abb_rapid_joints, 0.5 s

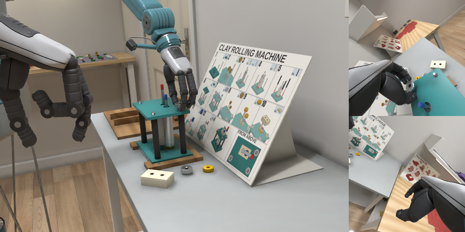R joints 38 67 -29 124 60 -73 30, 448 -302 262, 0 0 -100, 97 26 0, 24, tips 15 19 125, 15 74 125, 6 43 74. L joints 101 52 -125 101 88 -23 1, 494 220 154, 0 0 -100, -68 74 0, 34, tips 15 -22 125, 24 -71 126, 7 -72 125. Torso joints 381. Base. Camera 668 -664 393, -20 93 -29, 98 19 -8
T_ROB_R: MoveAbsJ [37.6,67.2,-28.7,124.4,59.7,-73.4,29.9], vmax, fine, tool0;
T_ROB_R: g_MoveTo 24.5;
T_ROB_R: Set_thumb [14.9,19.4,124.7];
T_ROB_R: Set_index [15.4,74.4,125.3];
T_ROB_R: Set_middle [6.1,43.4,74.1];
T_ROB_L: MoveAbsJ [101.1,52.5,-125.0,101.0,87.5,-23.2,0.9], vmax, fine, tool0;
T_ROB_L: g_MoveTo 34.1;
T_ROB_L: Set_thumb [14.7,-22.4,124.7];
T_ROB_L: Set_index [24.0,-71.5,125.5];
T_ROB_L: Set_middle [6.7,-71.6,124.9];
Set_torso [381.1];
Set_base [0.0,0.0,0.0];

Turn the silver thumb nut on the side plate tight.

T_ROB_R: MoveAbsJ [37.5,67.3,-28.7,124.3,59.7,-73.2,29.9], vmax, fine, tool0;
T_ROB_R: g_MoveTo 24.8;
T_ROB_R: Set_thumb [15.0,19.1,124.7];
T_ROB_R: Set_middle [6.5,44.0,74.2];
T_ROB_L: MoveAbsJ [92.9,52.6,-114.5,112.1,40.7,-48.2,72.1], vmax, fine, tool0;
T_ROB_L: g_MoveTo 33.6;
T_ROB_L: Set_thumb [14.8,-22.5,124.8];
T_ROB_L: Set_middle [6.7,-71.3,124.8];
Set_base [-0.1,0.1,0.0];
